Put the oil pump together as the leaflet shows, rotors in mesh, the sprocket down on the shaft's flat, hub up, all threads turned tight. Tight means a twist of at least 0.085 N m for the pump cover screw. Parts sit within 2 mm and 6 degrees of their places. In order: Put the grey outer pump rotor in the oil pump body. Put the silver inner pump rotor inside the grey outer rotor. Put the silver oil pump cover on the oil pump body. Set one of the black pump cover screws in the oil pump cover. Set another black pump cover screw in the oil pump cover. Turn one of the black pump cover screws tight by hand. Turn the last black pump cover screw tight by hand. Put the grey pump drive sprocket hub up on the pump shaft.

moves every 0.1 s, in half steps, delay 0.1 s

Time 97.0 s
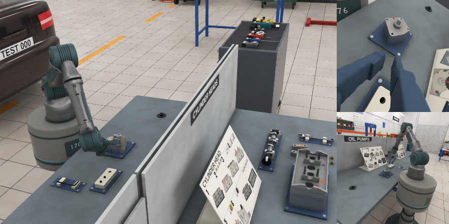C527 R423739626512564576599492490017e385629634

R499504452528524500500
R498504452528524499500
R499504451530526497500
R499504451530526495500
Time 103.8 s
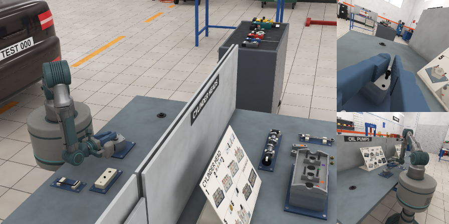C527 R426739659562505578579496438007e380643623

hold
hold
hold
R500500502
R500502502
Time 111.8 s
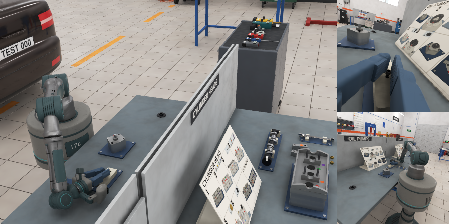C527 R424749601561506579579506438007e370673609

R499470516494488504500
R498474526489480507500
R498480532485472509500
R498486534483466508500
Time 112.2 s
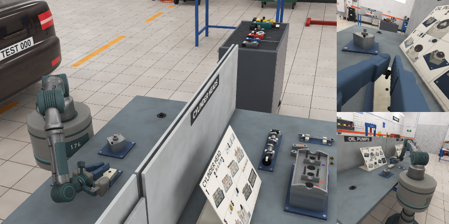C527 R424744605550514586586506449007e374665611

R496488537481464506500
R495490537480466506500
R495492536479466506500
R497494537480466505500
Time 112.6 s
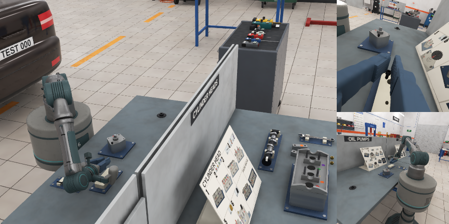C527 R423742613526528592596504471007e382658616

R498494537481464502500
R496494536482464503500
R495494535482464501500
R497494533482464500500
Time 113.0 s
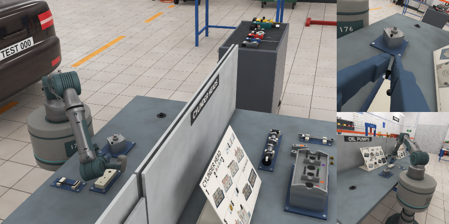C527 R423742620501541591600503497007e390651623

R496494535484464498500
R497494534484464497500
R497494534486464495500
R496494534488462497500
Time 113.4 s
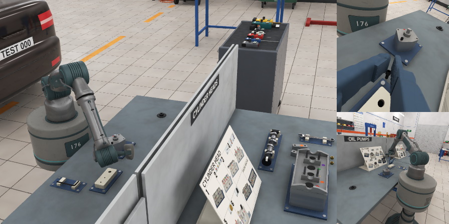C527 R422741627479552583597502523007e397643631

R498494532489462496500
R499494533491462495500
R497494533493462495500
R497492531495462496500
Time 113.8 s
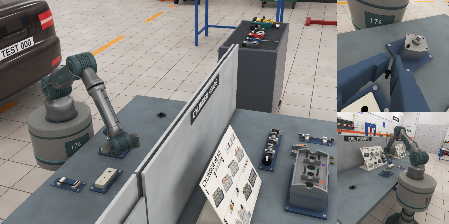C527 R421741633461557572588501547007e402639638

R497492530496462495500
R497492531498462496500
R499494532501460498500
R499492531501460501500
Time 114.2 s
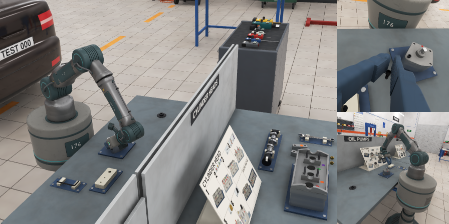C527 R421739640442560555569500573007e409633649

R498492530503462503500
R497492531504462505500
R496492530505462507500
R497490530504462507500
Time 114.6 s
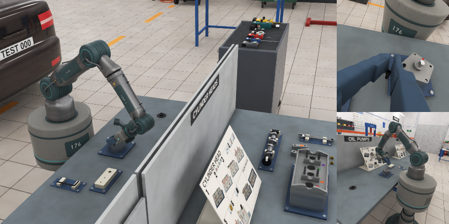C527 R421738646428557539548500588007e414632656

R497490530506464508500
R497490529506464510500
R499490528504464513500
R499490529504464516500
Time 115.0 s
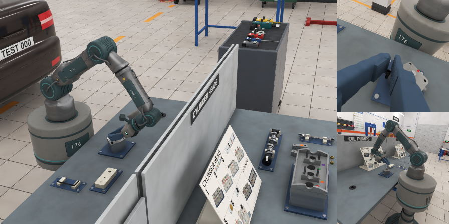C527 R421737653415550517519499598007e422632669

R499490529503464516500
R499490528502464516500
R499490528502466518500
R499490528501466518500
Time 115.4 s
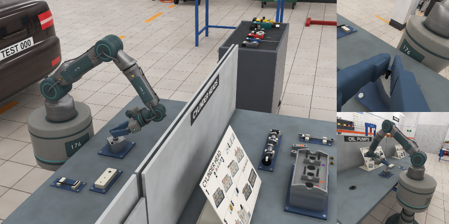C527 R421735659408538494492498600007e428634680

R500490528500466518500
R500492529496466518500
R499492529494466519500
R500492528495468519500
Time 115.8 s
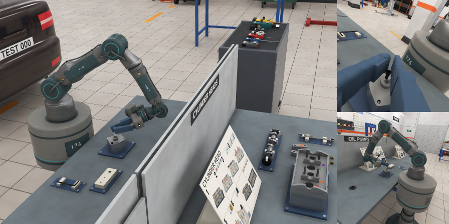C527 R422734664408527472471497596007e432635689

R502494528495468520500
R502498527493468519500
R502502527491470518500
R502508526491474514500
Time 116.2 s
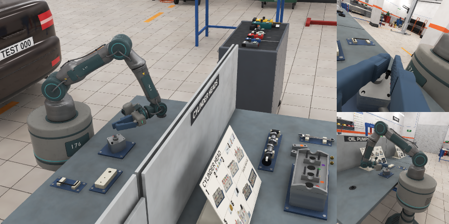C527 R423733671416510447447496584007e437642705

R499518517496484508500
R498522510499492503500
R497522503
R498518500500500500500
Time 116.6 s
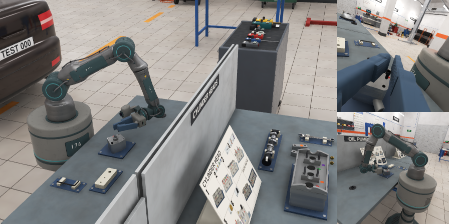C527 R423738674420505440440495580007e440647711

R498510500
hold
R496498500
hold
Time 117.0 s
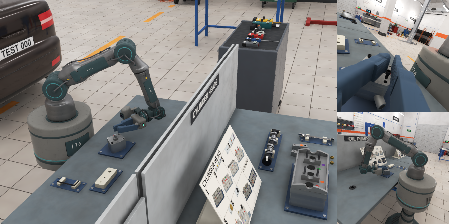C527 R423739674420505440440495580007e440648711

hold
hold
R496498499
R495498497
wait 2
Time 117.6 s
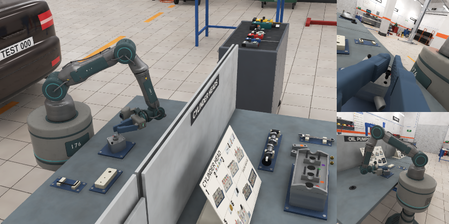C527 R423740673420505440440495580007e440648710

hold
R496500501
R496502503500500498500
R496504503497500496500
R499506502497500497500
R497508503
